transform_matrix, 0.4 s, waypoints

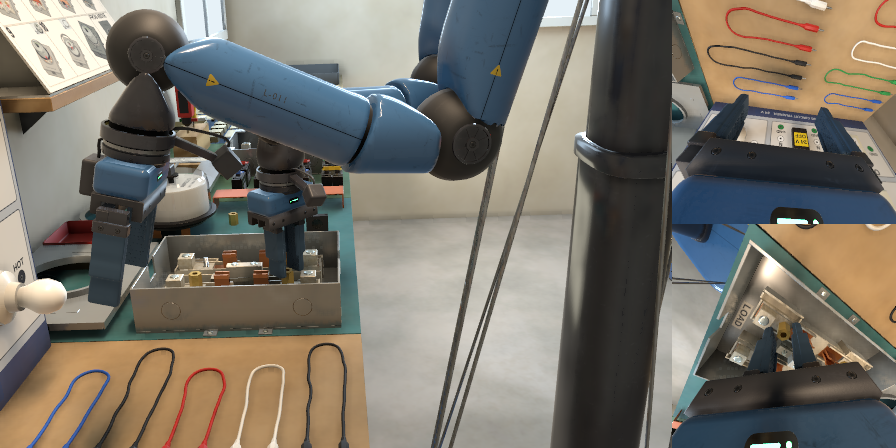R 382 11 75, 0 0 -100, 70 71 0, 25. L 526 305 203, 24 5 -97, -1 100 5, 94. Base. Camera 303 926 475, 0 -94 -35, -100 1 -3
right matrix: -0.714 0.700 0.001 0.382 0.700 0.714 0.001 0.011 0.000 0.001 -1.000 0.075; gripper: 0.025
left matrix: -0.971 -0.007 0.241 0.526 0.005 0.999 0.049 0.305 -0.241 0.049 -0.969 0.203; gripper: 0.094
base: 0.000 0.000 0.000

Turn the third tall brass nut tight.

right matrix: -0.994 -0.110 0.000 0.381 -0.110 0.994 0.002 0.011 0.000 0.001 -1.000 0.074
